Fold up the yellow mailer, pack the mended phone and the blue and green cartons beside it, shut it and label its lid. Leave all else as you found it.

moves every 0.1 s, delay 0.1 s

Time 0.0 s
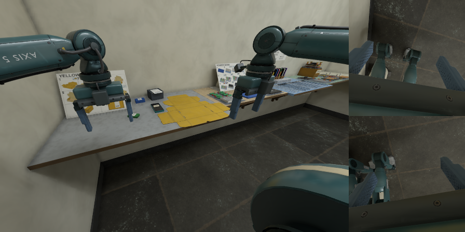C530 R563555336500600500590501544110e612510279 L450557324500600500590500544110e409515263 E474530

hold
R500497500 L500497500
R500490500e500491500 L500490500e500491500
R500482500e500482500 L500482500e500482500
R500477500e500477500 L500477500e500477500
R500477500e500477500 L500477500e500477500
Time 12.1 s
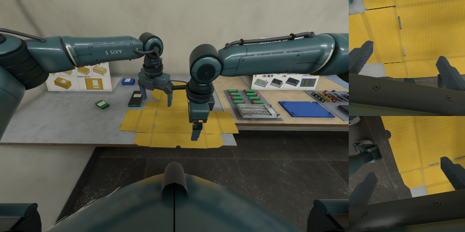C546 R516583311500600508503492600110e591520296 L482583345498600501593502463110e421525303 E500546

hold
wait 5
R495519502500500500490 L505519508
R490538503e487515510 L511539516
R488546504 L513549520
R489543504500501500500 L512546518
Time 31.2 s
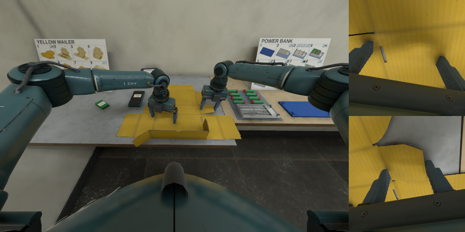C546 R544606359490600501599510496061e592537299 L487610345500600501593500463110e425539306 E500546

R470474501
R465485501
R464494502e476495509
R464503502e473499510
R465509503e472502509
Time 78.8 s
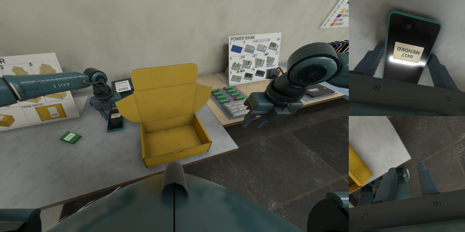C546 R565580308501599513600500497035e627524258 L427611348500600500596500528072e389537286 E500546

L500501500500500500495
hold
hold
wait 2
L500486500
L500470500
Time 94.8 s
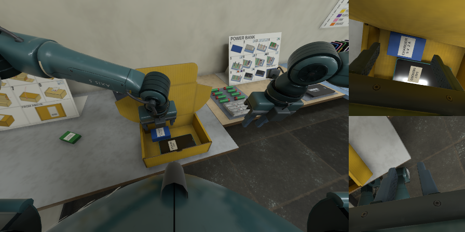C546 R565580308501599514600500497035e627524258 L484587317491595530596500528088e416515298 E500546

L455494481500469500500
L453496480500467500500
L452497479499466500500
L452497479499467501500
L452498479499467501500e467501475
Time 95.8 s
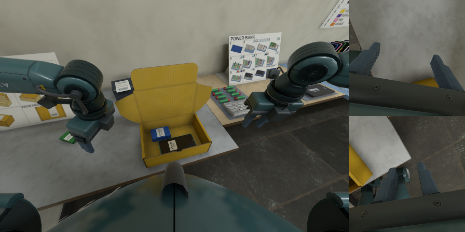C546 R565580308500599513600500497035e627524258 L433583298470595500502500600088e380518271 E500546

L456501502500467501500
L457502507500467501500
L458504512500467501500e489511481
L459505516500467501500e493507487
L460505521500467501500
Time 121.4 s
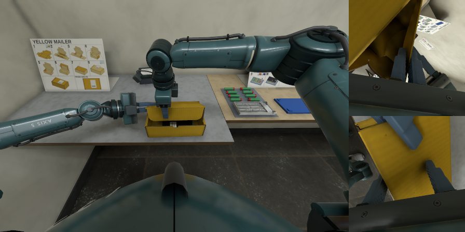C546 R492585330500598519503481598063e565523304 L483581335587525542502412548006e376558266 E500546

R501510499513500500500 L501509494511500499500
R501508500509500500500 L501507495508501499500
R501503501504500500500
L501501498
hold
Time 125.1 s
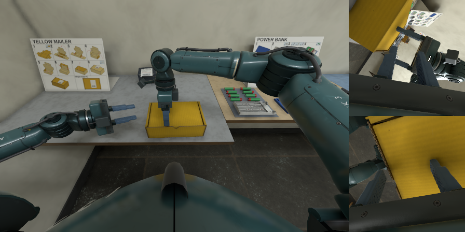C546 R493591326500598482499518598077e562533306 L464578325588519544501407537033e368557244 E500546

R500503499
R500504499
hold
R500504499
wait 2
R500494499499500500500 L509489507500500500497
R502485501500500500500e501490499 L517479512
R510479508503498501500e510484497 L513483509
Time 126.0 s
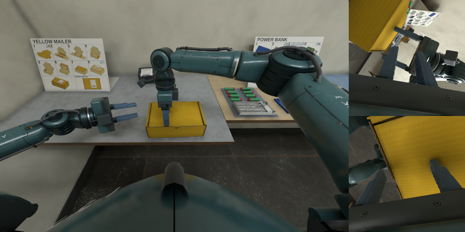C546 R493589326500598482499518598077e562531306 L468574327588519544501407537030e369557248 E500546

R521479516506496501500
R533484525508494501500 L500500500
R541488533510492501500
R545490536512491502500
R546491536512490502500
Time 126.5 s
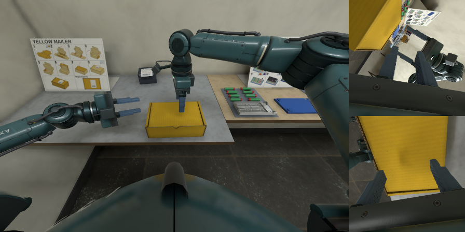C546 R511581340499600498487502599077e577526303 L469572328588519544501407537030e369557249 E500546

R546491536512491501500e533496489
R542492534511492501500e529495488
R526494521507495501500e518498492
R509498507503498500500
hold
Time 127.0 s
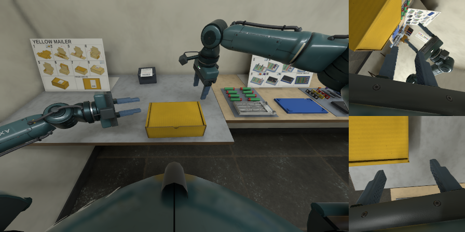C546 R528577353496599514475486596077e589525298 L469572328588519544501407537030e369557249 E500546

hold
hold
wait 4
B500502496
B499509486
B498517471
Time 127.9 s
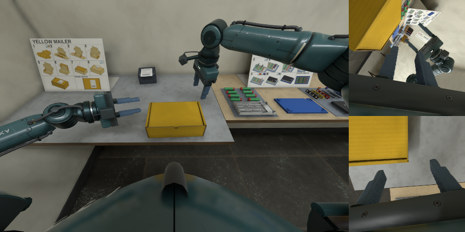C546 R528577353496599514475486596077e588525298 L469572328588519544501407537030e369557249 E500546

R499500500 B497524459
B496528451
B496529450
B497527454
B498521464
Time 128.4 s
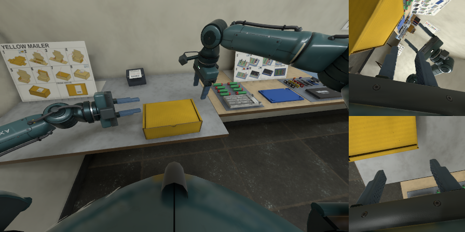C546 R528577353496599514475486596077e589525298 L469572328588519544501407537030e369557249 E500546

B498513477
hold
hold
hold
hold
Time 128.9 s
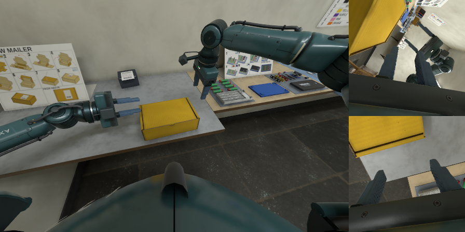C546 R528577353496599514475486596077e588525298 L469572328588519544501407537030e369557249 E500546

hold
hold
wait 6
Le499492502
Le498487503
Le498487503
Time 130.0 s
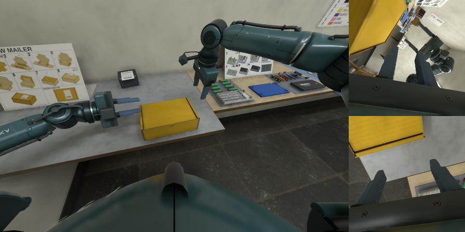C546 R528577353496599514475486596077e588525298 L469572328588519544501407537030e369554250 E500546

Le500490504
Le499490502
Le499490502
hold
Le500492503
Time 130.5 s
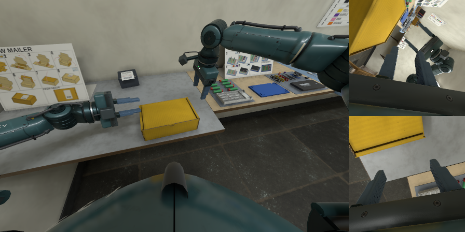C546 R528577353496599514475486596077e588525298 L469572328588518544501407537030e368550251 E500546

L500501500e500489504
L499500503500498501500e499490502
L492504517499491503500
L486507533499483505500
L483508542500479506500
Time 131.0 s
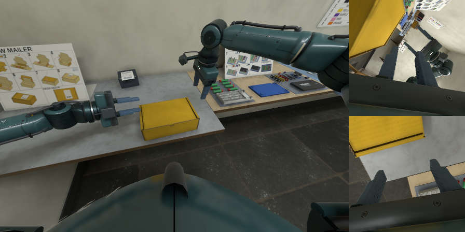C546 R528577353496599514475486596077e588525298 L467573333583521552500408538030e369545254 E500546

L481507544500477506500
L478508546500476507500
L475509549499474508500
L472510553499471509500
L471510555499469510500
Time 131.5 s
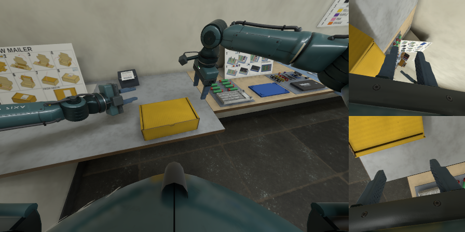C546 R528577353496599514475486596077e588525298 L456577358550530581495407537030e377532270 E500546

L471510555499469510500
L472510553499469509500
L472510552499469509500
L472509552499469509500
L473509550499470509500
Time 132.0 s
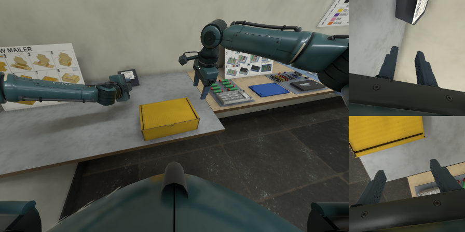C546 R528577353497599514475486596077e588525298 L440582388493535594490406534030e399528293 E500546

L483507534499479506500
L494504513499490502500
hold
hold
hold
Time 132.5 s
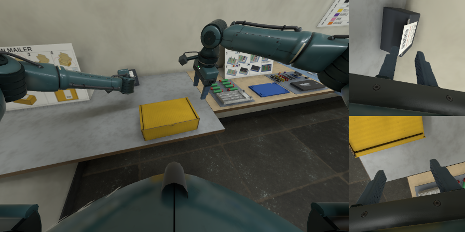C546 R528577353496599514475486596077e588525298 L434584399467534588488406532030e410530300 E500546

hold
L501501500
L501501500
L501501500
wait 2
L498507510
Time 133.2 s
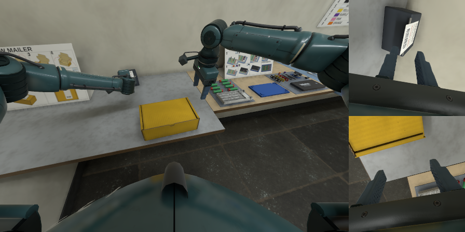C546 R528577353496599514475486596077e588525298 L435584399467534588488406532030e410531300 E500546

L495513520
L494515525500501500500
L495513524
L495509520
L495505516
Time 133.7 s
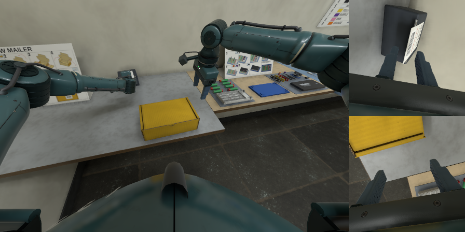C546 R528577353496599514475486596077e588525298 L432591411468535588488406532030e417538304 E500546

L495502514
L496501512
L498500508
hold
hold
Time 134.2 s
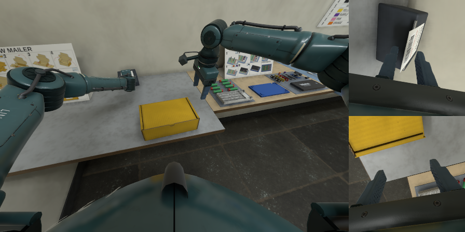C546 R528577353496599514475486596077e588525298 L430592416468534588488406532030e421541305 E500546

hold
hold
hold
L499499500
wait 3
L500500500500500500470
hold
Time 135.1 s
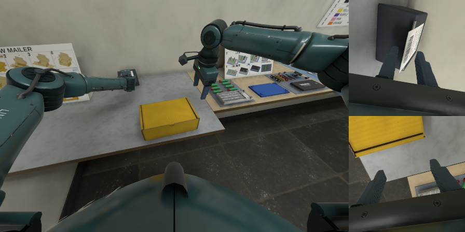C546 R528577353496599514475486596077e588525298 L430592416468534588488406532024e420541305 E500546

hold
hold
hold
L500503500
hold
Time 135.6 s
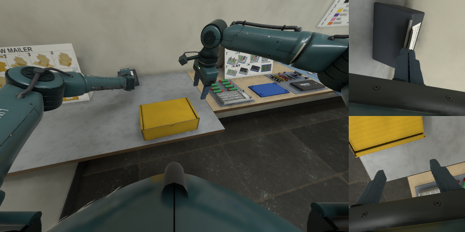C546 R528577353496599514475486596077e588525299 L430590416468533589488406531000e420541305 E500546

hold
R500500501500500500495 L503505490
L506503482
L509498475
R500500499500500500495 L510494474
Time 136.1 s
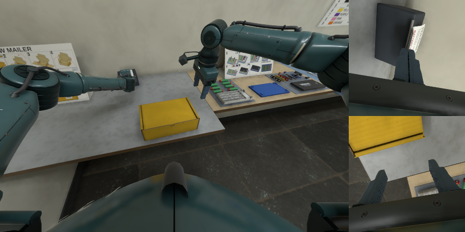C546 R528577353496599514475486596072e588525298 L432590410468533589488406531000e416538303 E500546

L509488475
R500500500500500500495 L510484474
L509477475
R500500500500500500495 L508472477
L506466480
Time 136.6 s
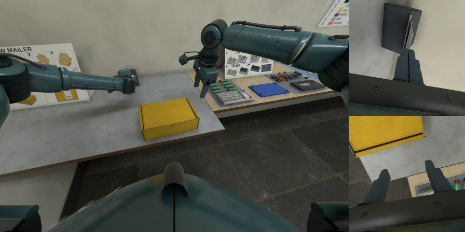C546 R528577353496599514475486596057e588525298 L436581398468534588488406532000e408528299 E500546

R500500500500500500495 L505464479499500500500e490473488
L502470467495500499500
R500500500500500500495 L500480454491500497500
L498489447489501496500
R500500500500500500495 L498493445488501496500
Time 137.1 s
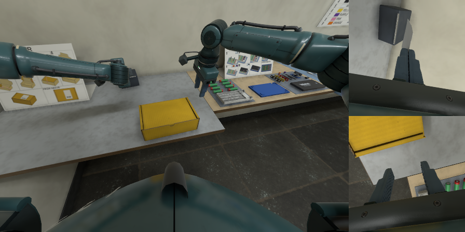C546 R528578353496599513475486596047e588525298 L438566377471544585486410542000e397516288 E500546

L498495444487501496500
R500500500500500500495 L498495443487500496500
L498495442488500496500
R500500500500500500495 L500495442487501495500e482489469
L507497443485501495500e491480472
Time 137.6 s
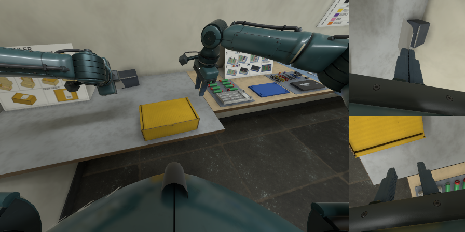C546 R528578353496599513475486596032e589525298 L437564349475562574481422559000e385511272 E500546

R500500500500500500495 L516498446486501495500e501476480
L530500457495501498500e515475500
R500500500500500500495 L541501471505501502500e533474521
L550503487511501504500e553475538
R501500500500500500495 L554504498513501504500e567480544
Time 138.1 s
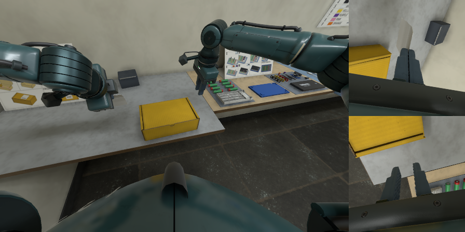C546 R528578353496599513475486596022e589525298 L451563327479568570480427565000e398497276 E500546

R500500500 L555505504513502504500
R500500500500500500495 L554505506513502504500
L555506507513501504500
R500500500500500500497 L555506507513501504500
L556506507513502503500
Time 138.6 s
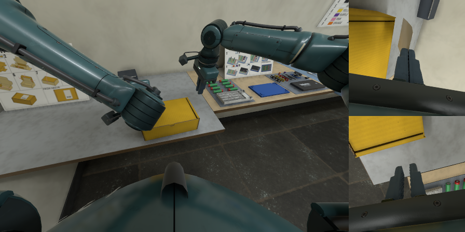C546 R528578353496599513475486596007e588525298 L483567329476545586488411543000e438496294 E500546

R500500500500500500497 L551505505512502503500
L532503503508502502500
L511501501
hold
hold
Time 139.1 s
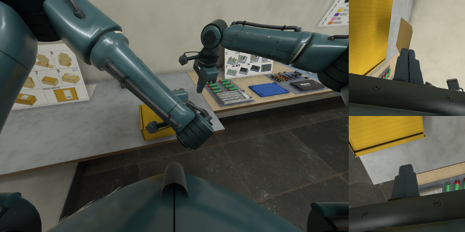C546 R528578353496599513475486596000e589525298 L498568331476534591491406533000e456501295 E500546

R500500500
hold
L500506500
L500517499
R489502499 L501525498
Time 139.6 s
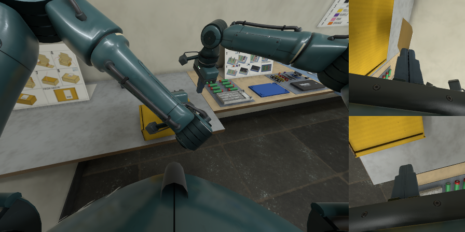C546 R528577353496599513475486596000e588525298 L497572330477534591491406533000e457503296 E500546

R469506497 L501526497
R454510496499500499500 L500524496
R450510495 L501521495
R451510495499500500500e459503510 L501518495
R451510495499500500500e457501507 L502516495
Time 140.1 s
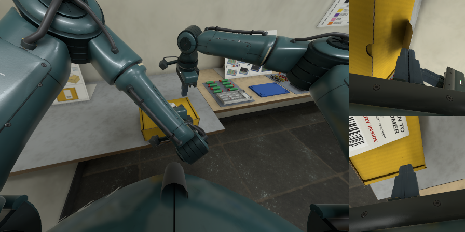C546 R506582351497599512475488596000e571527304 L498584328477534591491406533000e463511299 E500546

R458512496499500500500 L501511497
R471515497499500500500 L500505499
R485518499
R494520500
R499518500
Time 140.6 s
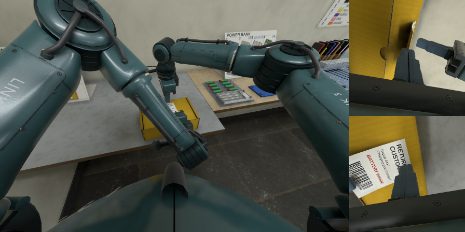C546 R492590350498599510475490596000e558531306 L498587328476534591491406533000e465513299 E500546

R501512500
R501507500
hold
hold
L501499499500500500512
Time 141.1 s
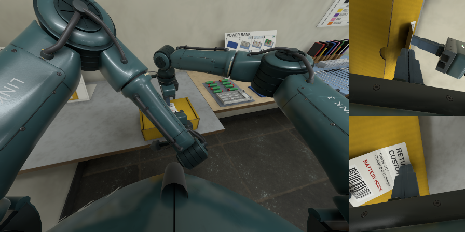C546 R492593350497599510475489596000e559533306 L498587328477534591491406533000e464513300 E500546

L501498497
L503495489
L502493481
L488487478
R501502499 L469482484499499500500
